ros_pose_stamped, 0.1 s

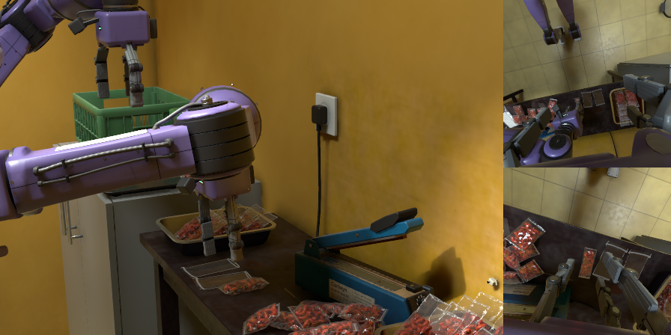R 620 38 100, 8 0 -100, -7 100 -1, 50. L 468 140 374, 0 0 -100, 0 100 0, 128. Camera 131 -1220 586, 38 89 -24, 92 -40 -2
right_pose: {position: {x: 0.6196, y: 0.0382, z: 0.1002}, orientation: {x: -0.036, y: 0.999, z: -0.001, w: 0.039}}
right_gripper: {position: 0.0499}
left_pose: {position: {x: 0.4678, y: 0.1404, z: 0.3737}, orientation: {x: 0.000, y: 1.000, z: 0.000, w: 0.000}}
left_gripper: {position: 0.1280}

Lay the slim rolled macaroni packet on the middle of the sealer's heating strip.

right_pose: {position: {x: 0.6246, y: 0.0445, z: 0.0802}, orientation: {x: -0.035, y: 0.998, z: 0.002, w: 0.044}}
left_pose: {position: {x: 0.4677, y: 0.1403, z: 0.3737}, orientation: {x: 0.000, y: 1.000, z: 0.000, w: 0.000}}
